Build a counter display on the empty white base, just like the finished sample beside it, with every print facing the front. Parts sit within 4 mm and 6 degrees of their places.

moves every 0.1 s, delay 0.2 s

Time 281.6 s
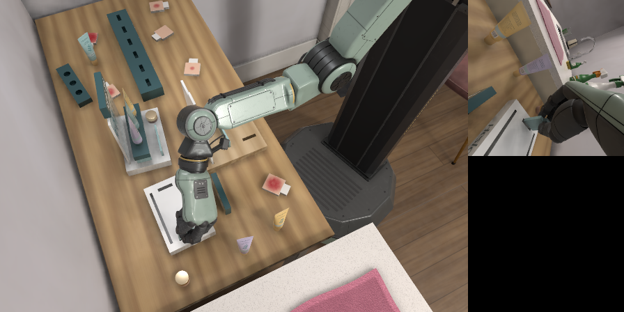C561 R474713318457586474543494410003t519545649i531567650m508568650r486552567e557664401

hold
R500501500
R500501500501500500500
R500502500
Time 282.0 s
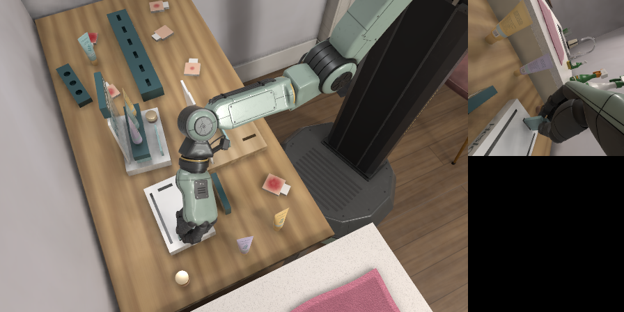C561 R474713318456586474543495410003t519545649i531567650m508568650r486552567e557664401

R500502500
hold
R500501501
R500501500
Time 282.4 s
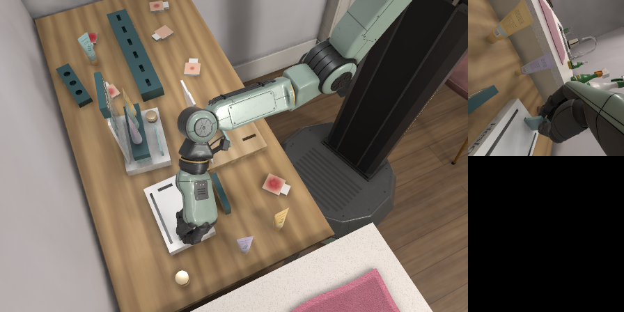C561 R474714318456586475543495410003t519545649i531567650m508568650r486552567e557664401

R501501499
R501501500t502512497
R501501501
R499500501501500498500
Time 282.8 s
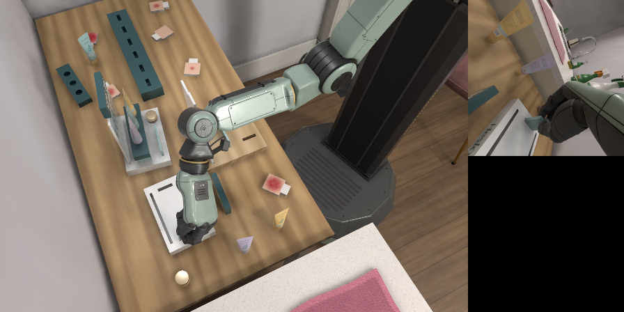C561 R474715318456586475543495410003t519545649i531567650m508568650r486552567e557664401

R497501499502500495500
R496502498503500494500
R497501498503500495500
R499500499
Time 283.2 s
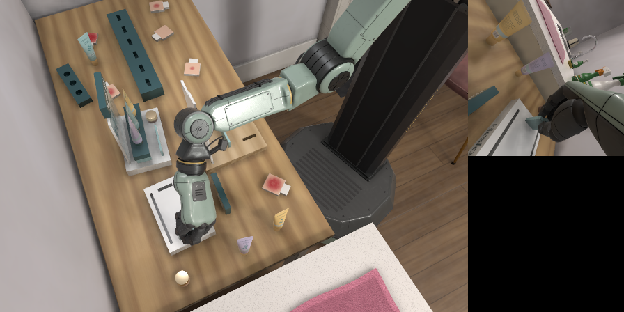C561 R474715318460589476543495410003t519545649i531567650m508568650r486552567e555663400

hold
hold
R501504500
R500508500500500501500
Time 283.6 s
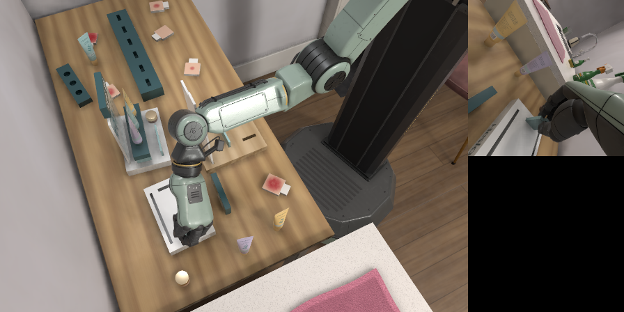C561 R473715318463590478543496410003t519545649i531567650m508568650r486552567e552661398

R500509500500501502500
R501508500500501502500
R501505500
hold
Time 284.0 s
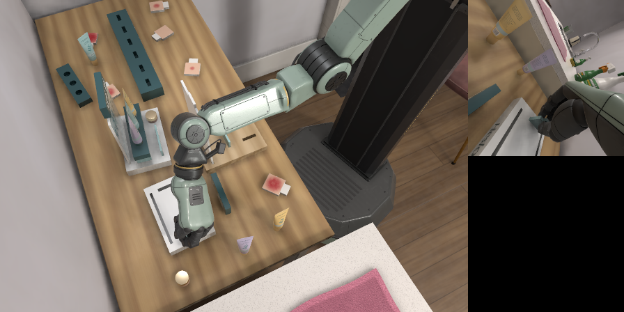C561 R473719318461590479542497409003t519545649i531567650m508568650r486552567e553661398

hold
Rt501506498i499497499m500497499
Rt499500500i500499500m500499500
Rt500499500i500501500m500501500
hold
Rt501500500i500501500m500502500
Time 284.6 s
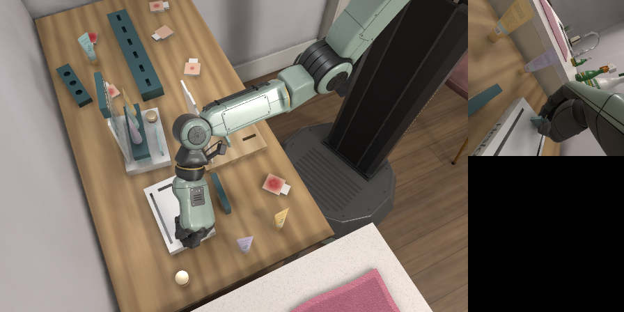C561 R473719318461589479542497409005t519544649i531567650m508568650r486552567e553662398

R500500500t500499500i500502500
Rt500495500i500506500m500505500r500500501
Rt500491499i500509500m500508500r500498505
Rt501490499i500510500m500510500r500499506
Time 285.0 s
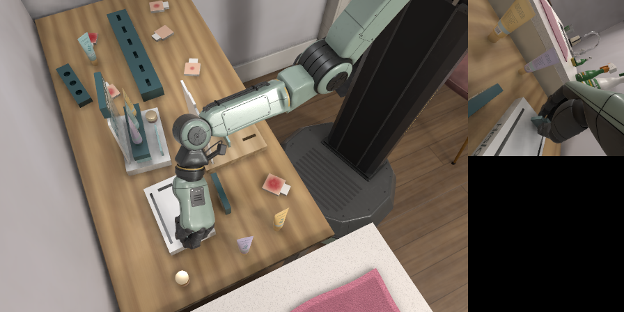C561 R473720318461589479542497409007t519543649i531568650m508570650r486552567e553662398

Rt501490500i500511500m500511500r500499506
Rt500490500i500511500m500511500r501499506
Rt500491500i500509500m500509500r501498505
Rt500494500m500504500r500498505
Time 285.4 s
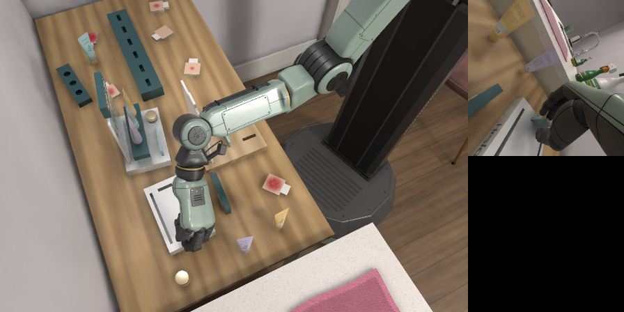C561 R473720318461589479542497409032t520531649i531581650m508582650r486551574e553662398

Rr500499503
Rt500499500
hold
hold
hold
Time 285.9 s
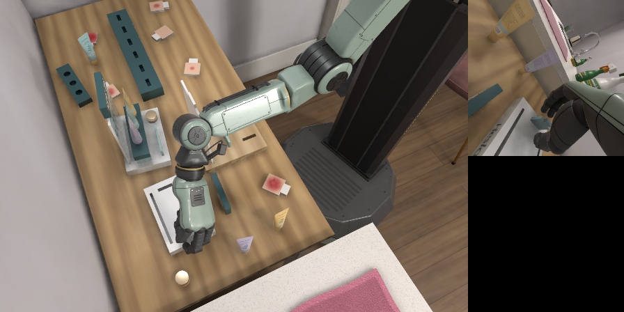C561 R473719318461589479542497409045t519524649i531588650m508588650r487548580e553662398

R500494500
R500485500
R500477499
R500470499500502499500
R500471497501506498500
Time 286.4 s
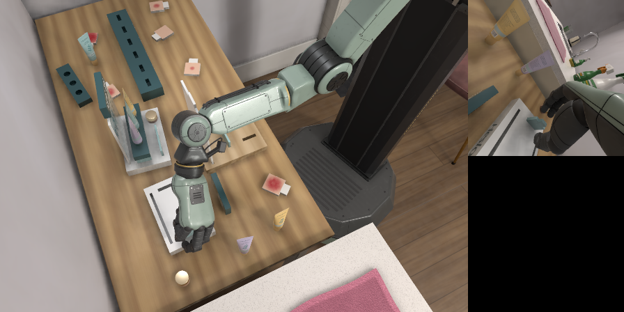C561 R473715318461589479542497409045t519524649i531588650m509588650r487548580e554662399

R500480493501512496500
R499488490502517494500
R498493487502522492500
R498496485501525491500
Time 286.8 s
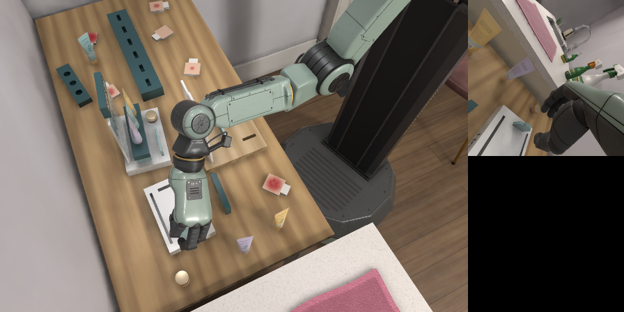C561 R473705316462591485529496404045t519524649i531588650m508588650r487548580e554662397

R498499485500526491500
R498501486500526491500
R498503487499526491500
R498504486497526492500
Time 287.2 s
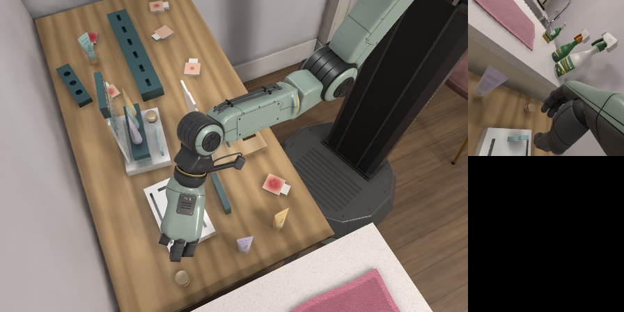C561 R473703311473596499491497400045t519524649i531588650m508588650r487548580e555660392

R498504486496526492500
R498505487495527492500
R498506487495527493500
R498507488494526493500
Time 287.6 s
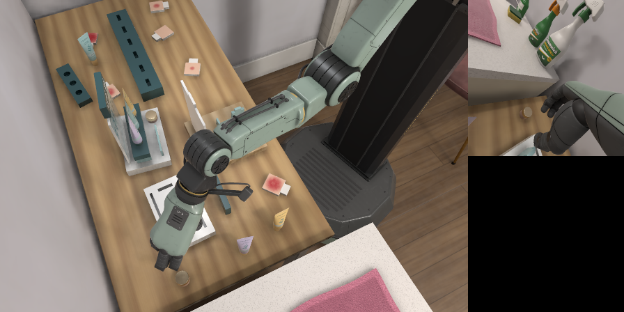C561 R472705305487599503452497412045t519524649i531588650m508588650r487548580e555658387

R498507488493526494500
R499509489492526494500
R499510488492526495500
R499512490492524496500
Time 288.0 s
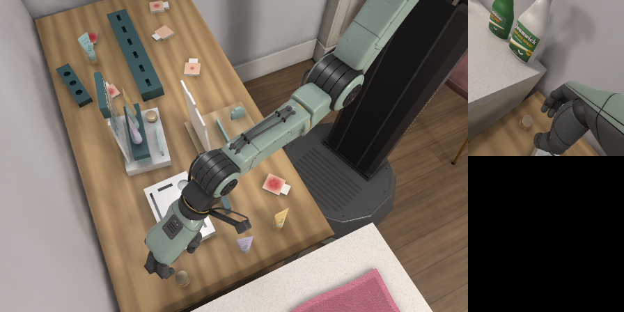C561 R472709299498600497421497439045t519524649i531588650m508588650r487548580e556657383

R500514491493521498500
R500517494495517499500
R500518495496511499500
R500515498497506500500
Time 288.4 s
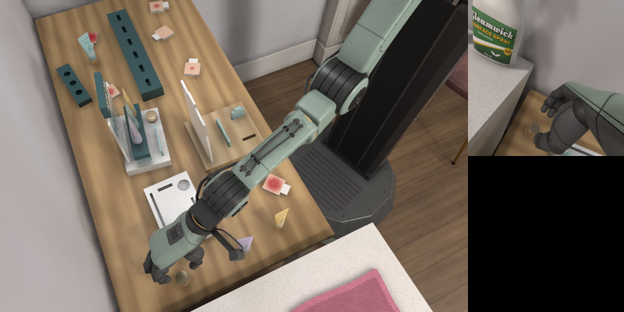C561 R472714295501599486406497467045t519524649i531588650m508588650r487548580e557655379

R500507500
hold
hold
R501507499
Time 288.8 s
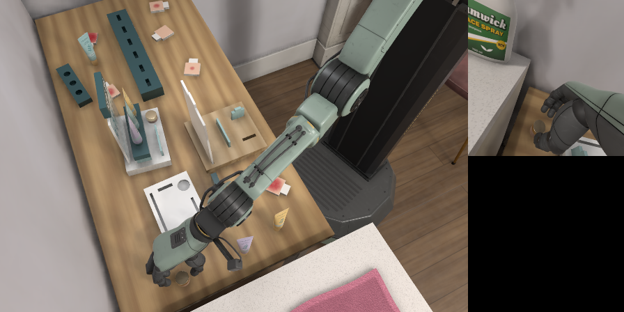C561 R471719293500598482402496478045t519524649i531588650m508588650r487548580e558654377

R501515498500499500500
R500516498
R500513500
R500507501500500500500
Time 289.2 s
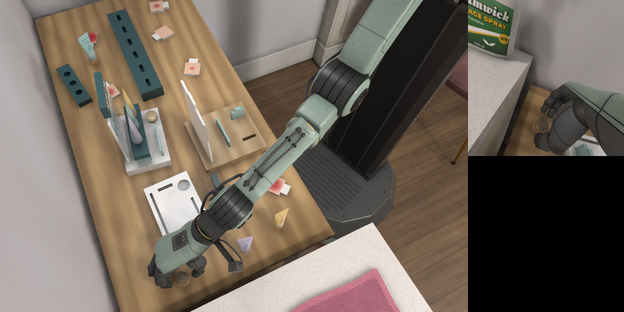C561 R472724293500598482403496477045t519524649i531588650m508588650r487548580e557654377

hold
hold
hold
Rt500502500i500498500m500498500
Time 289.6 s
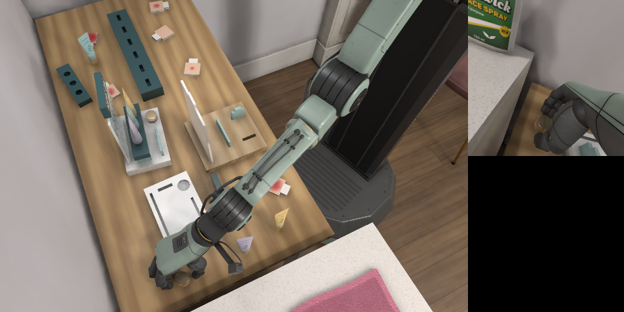C561 R472726293500598482403496477045t519524649i531588650m508588650r487548580e557653376

Rt500505500i500495500m500495500
Rt500505500i500495500m500495500
Rt500505500i500495500m500495500
Rt500504500i500495500m500495500
Rt500504500i500495500m500495500
Rt500504500i500495500m500495500
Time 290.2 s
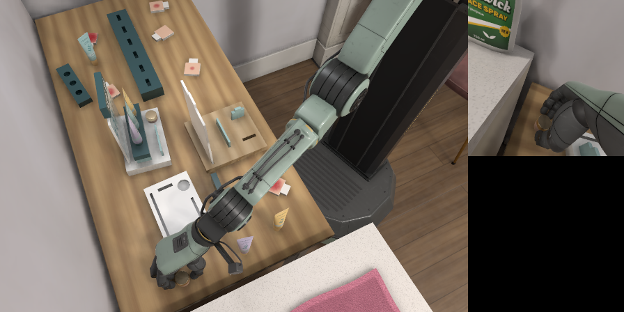C561 R472726293500598482403496477036t520528649i531584650m508583650r487548580e557653376

Rt500504500i500495500m500494500
Rt500499500i500497500m500499500
Rt500505499i499498499m500498499r500500499
Rt501510498i499497499m499497498r500500497
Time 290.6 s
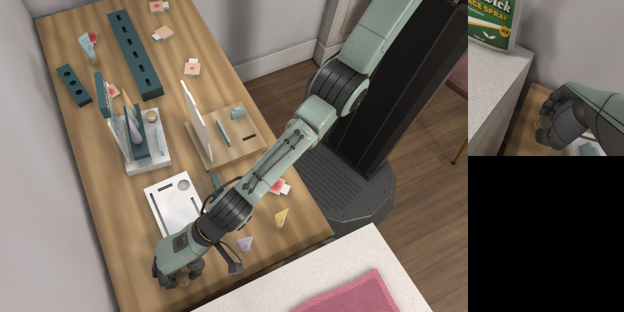C561 R472726293500598482403496477027t520532649i531578650m509578650r487548580e557653376

Rt501514497i499496499m499495498r500500496
Ri499495499
R500495500i499493498m500493498r500500497
R500490500r500500497
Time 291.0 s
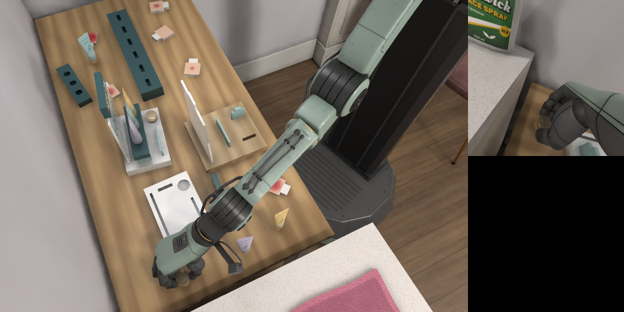C561 R472726293500598482403496477026t520533649i531578650m508577650r487548577e557653376

R500487500r500500497
R500488500r500501497
R500492500r500501497
hold
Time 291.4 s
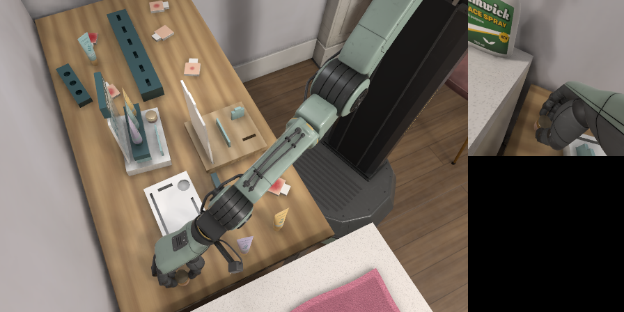C561 R472723293500598482403496477025t520533649i531577650m508577650r487549573e557654377

Rr500501497
hold
R500498500
R502490505500501500500t500512497r500501498
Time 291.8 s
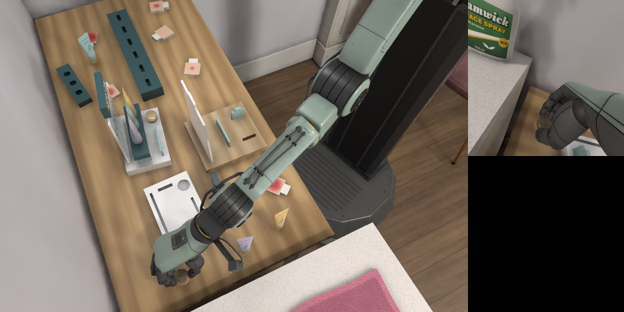C561 R472721293500598482403496477025t520533649i531577650m508577650r487550570e558654377

R503482513500502500500
R504474522500505500500
R503468529500509500500
R501467538501514499500
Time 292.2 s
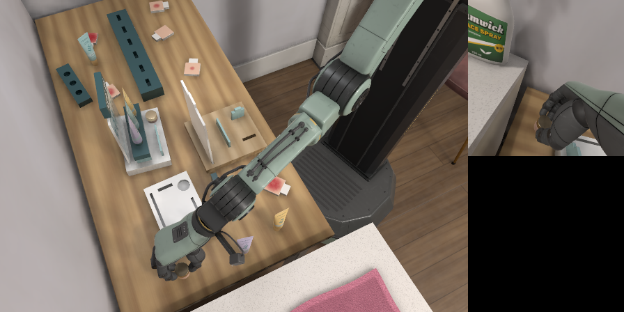C561 R473715297500598482402496480025t519533649i531577650m508577650r487551567e559657380

R499469545501520499500
R497479546501524500500
R495490545502526500500
R494500544502527499500
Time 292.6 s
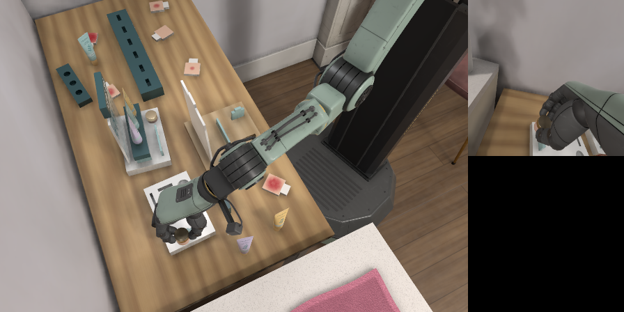C561 R473701314495598482400496505025t519533649i531577650m508577650r487551567e564663387

R493508543501527499500
R494516542501526500500
R495521541502526500500
R497523538502523499500
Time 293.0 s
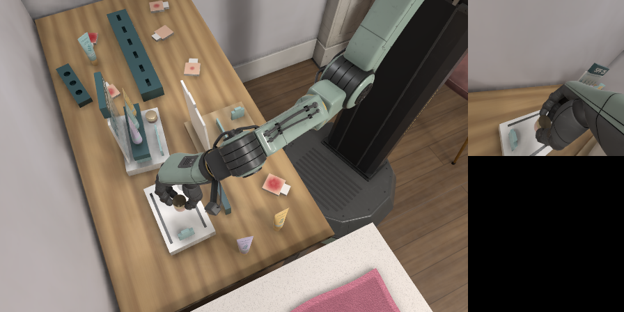C561 R470702333490598486410497544025t519533649i531577650m508577650r487551567e566665390

R498522532501519499500
R499519525501514500500
R500516518501510500500
R500514510501505500500
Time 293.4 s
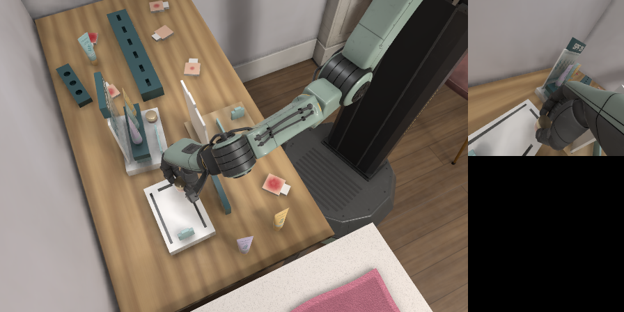C561 R469711348487599490426497568025t519533649i531577650m508577650r487551567e565665393

R500513503500502500500
R501509501
hold
R500500500
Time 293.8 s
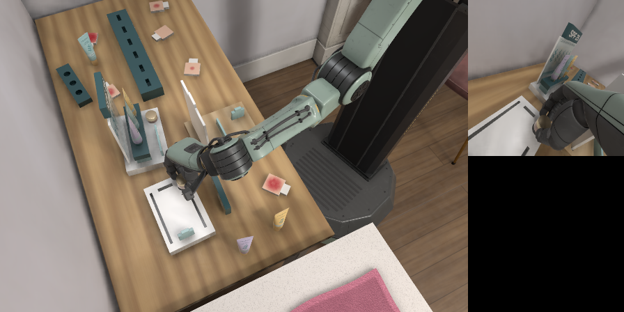C561 R468718353486599492434497575025t519533649i531577650m508577650r487551567e565666394

hold
hold
R499500499501500499500
R499500498
R499500499500500499500
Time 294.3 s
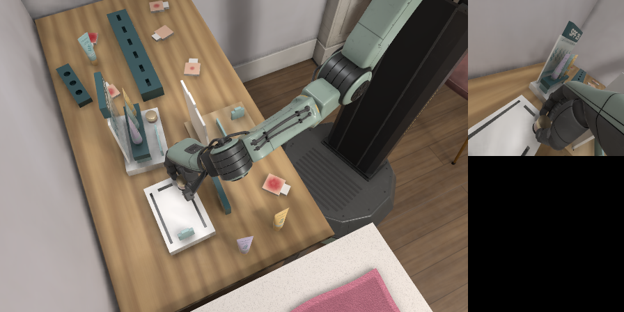C561 R468718353486599492433497575025t519533649i531577650m508577650r487551567e565666394

hold
R500500500
R500501500
hold
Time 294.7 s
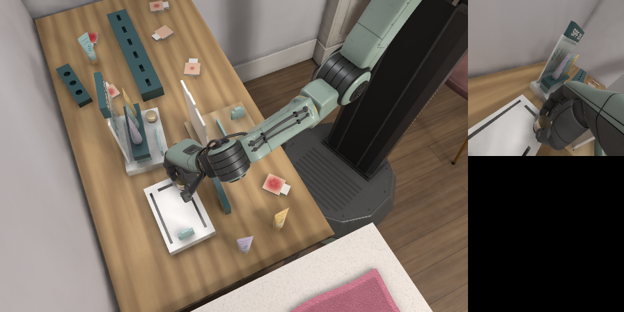C561 R468718353488599493433497575025t519533649i531577650m508577650r487551567e564665393

R500501500
R500503500
R500504500
hold
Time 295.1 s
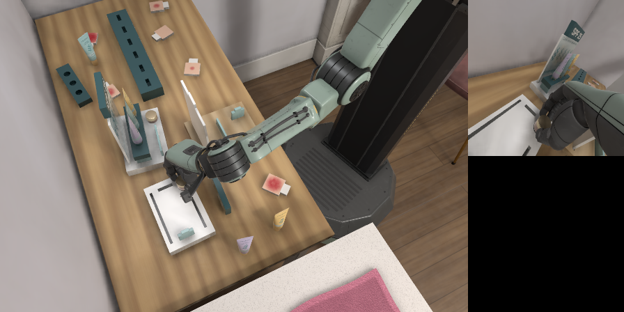C561 R468719353488599492433497575025t519533649i531577650m508577650r487551567e564665393

hold
R500503500
R500506500
R500505500
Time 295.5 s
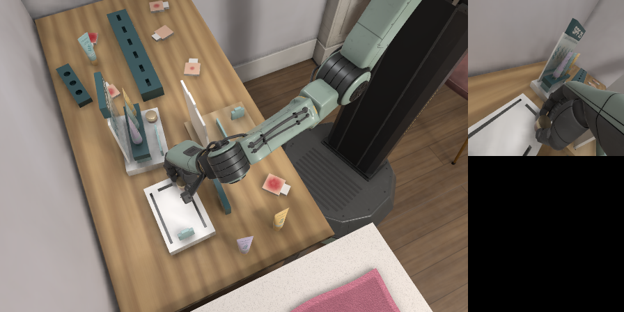C561 R468720353488599492433497575025t519533649i531577650m508577650r487551567e564665393

hold
R501501500500500499500
hold
Rt501510498i500496499m500495498
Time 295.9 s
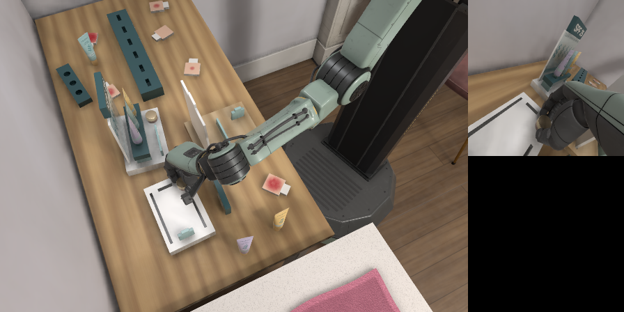C561 R468722353488599492433498575025t519533649i531577650m508577650r487551567e564665393

Rt500503500i500499500m500498500
R500500500t500499500i500501500m500501500
hold
Rt500499500i500501500m500501500
Ri500501500m500501500
Rt500497500i500503500m500503500
Rt500494500i500507500m500509500r500499504
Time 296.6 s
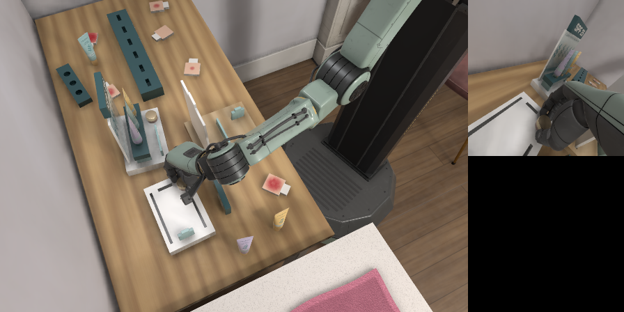C561 R468722353489599493433498575029t519531649i531578650m508579650r487551567e564665393

Rt500493500i500509500m500509500r500497507
Rr500498509
Rm500502499r500499507
Rr500500505
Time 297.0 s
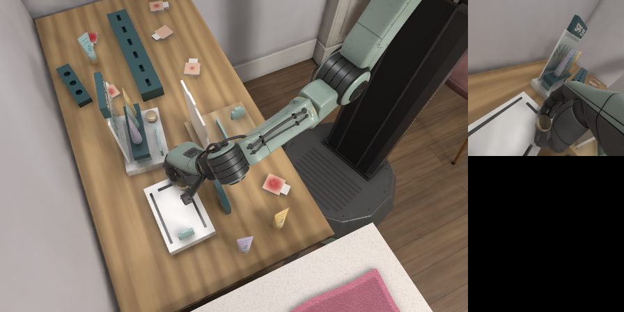C561 R468722352489599492433498575043t519525649i531586650m508587650r487549572e564665393

Rr500500503
Rt500500499r500500502
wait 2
R500498500
R500491500
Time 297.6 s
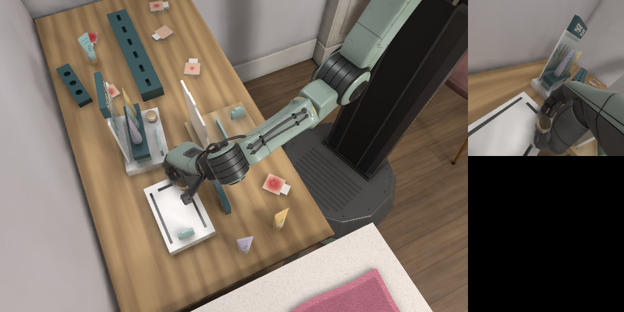C561 R468722352489599492433498575045t519524648i531588650m508588649r487549579e564665393

R500484500500499500500
R500484500502495499500
R502489500503490497500
R505492498505484496500
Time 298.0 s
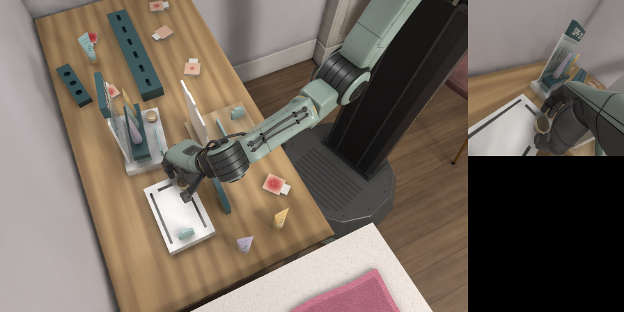C561 R468718352489599492433498574045t519524648i531588650m508588649r487549579e564665393

R509491496507479495500
R516488494508476494500
R524484493509475495500
R533481494510474496500
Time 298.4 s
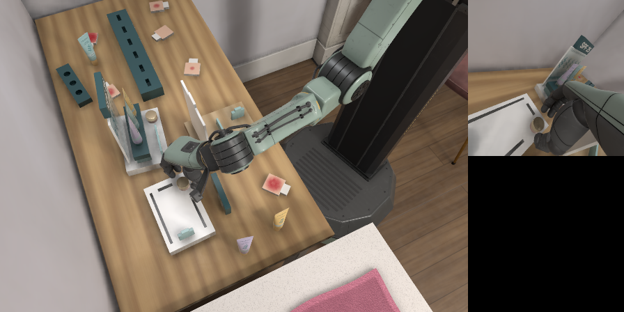C561 R470714352494600497420497560045t519524648i531588650m508588649r487549579e566667395

R540479497510474497500
R547479503510474498500
R551480510511475499500
R550485522511476499500
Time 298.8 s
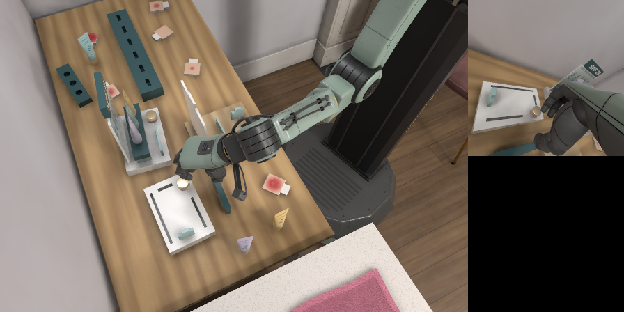C561 R485705350499599513402497519045t519524648i531588650m508588649r487549579e575671399

R545492533510477500500
R530503544508480500500
R513512552507483501500
R496520553506487501500
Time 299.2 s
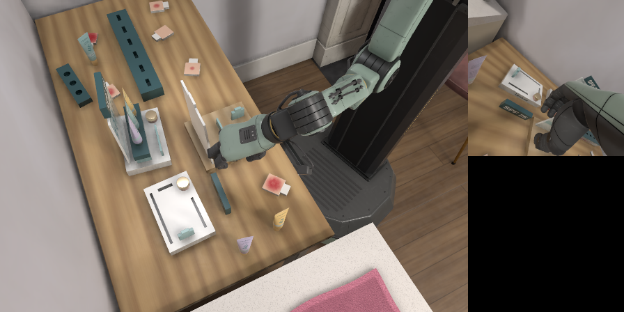C561 R506698360491596527402496481045t519524648i531588650m508588649r487549579e592677414

R485525550504491501500
R479526542503494501500
R477525533502495501500
R480521524
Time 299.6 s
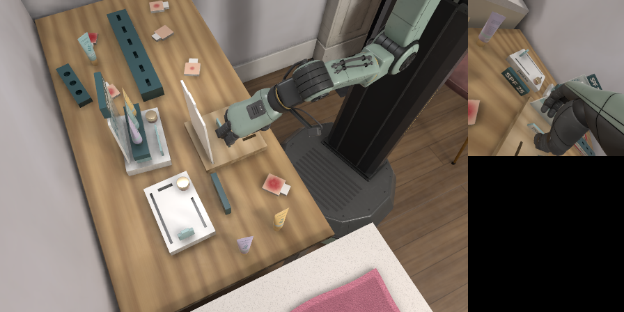C561 R505706382484593532408497461045t519524648i531588650m508588649r487549579e606678429

R485516516501499501500
R491509507
R497503502
hold
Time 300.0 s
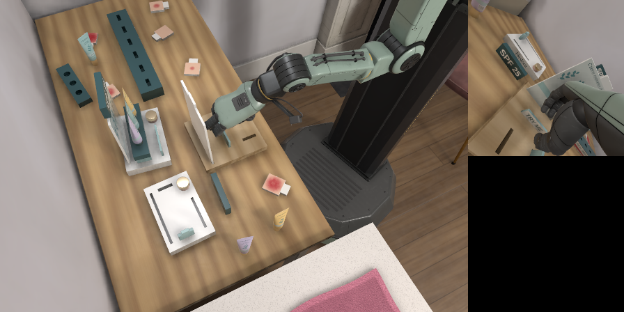C561 R497715394481593533410498456045t519524648i531588650m508588649r487549579e609678429

R501500500500500500500
Ri500498500m500499500
R500502500t500504500i500495500m500496500
R499504500t500507500i500492500m500492500
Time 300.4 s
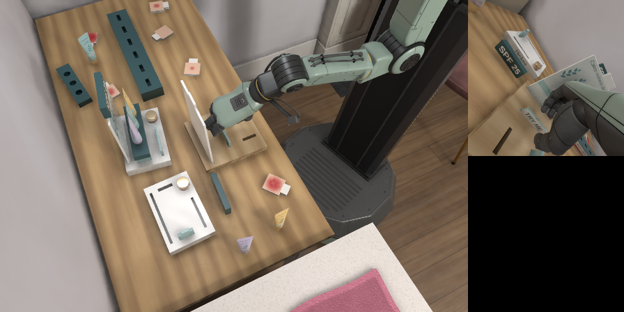C561 R496716394481592533410497456045t519524648i531588650m508588649r487549579e609678429

R499506500t500510500i500490500m500490500
R499507500t500510500i500495500m500496500
R499508499t500502500i500495500m500496500
R498507499t500502500m500497500
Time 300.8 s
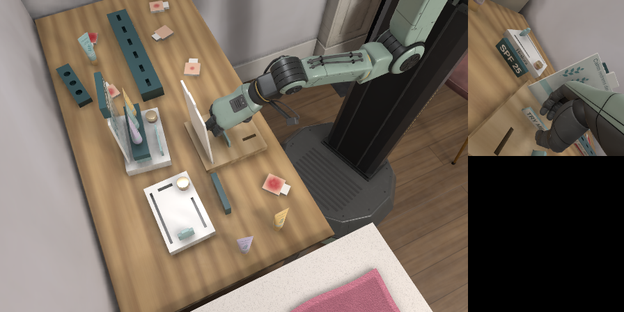C561 R496718394481592533410498456029t519531648i531579650m508579650r487549579e609678429

R498507499t500499500i500499500m500499500
R498506499t501504499i499498499m500499499r500500499
R498505499t500501500i500499500m500499500r500500501
R498506499i500499500m500500501
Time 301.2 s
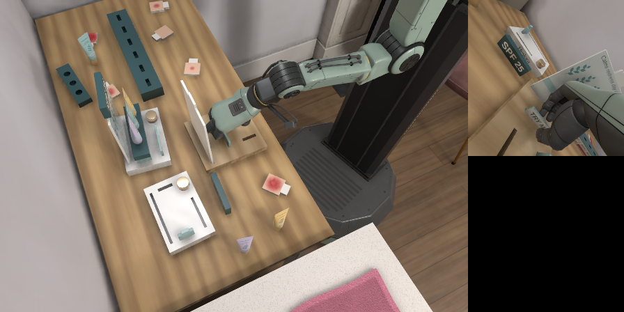C561 R495721394481592533410498456023t519534648i531576650m508577650r487549579e608678429

R498506499t500503500i500498500m500498500r500500499
R499504499t500499501i500501500m500499500r500499500
Rt500499500i500501500r500499500
Rt500500501r500500501
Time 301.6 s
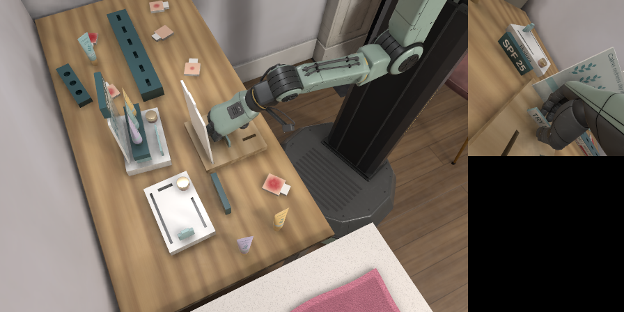C561 R494723394481592533410498456019t519536648i531574650m508576650r487549579e608678429

Rt500501500
hold
Rt500502500i500499500m500499500
Rt500505500i500496500m500496500
Rm500495500
Rt500505500i500495500m500495500
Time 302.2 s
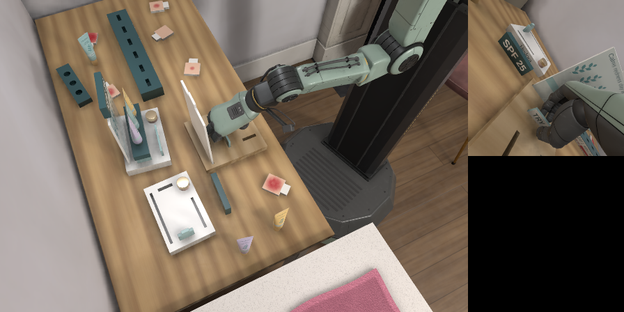C561 R494724393481592533410497456019t519537649i531575650m508575650r487548580e608678429

Rt500505500i500495500m500495500
Rt500505500i500495500m500495500
Rt500505500i500495500m500495500
Rt500503500i500495500m500495500
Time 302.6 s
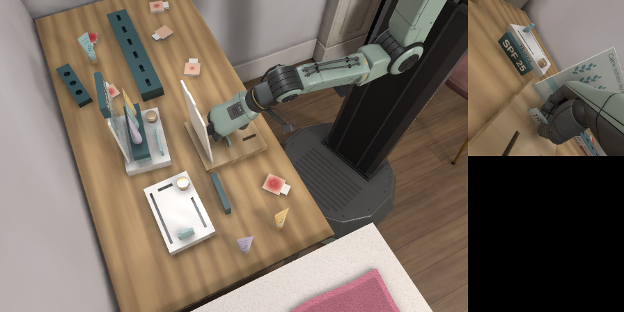C561 R494723393481592533410497456008t520542649i531570650m508569650r487548580e608678429

Rt500502499i500499499m500499499
Rt500507497i499498498m500498498r500500498
Rt501512496i499496498m499496497r500500496
Rt501512496i499495498
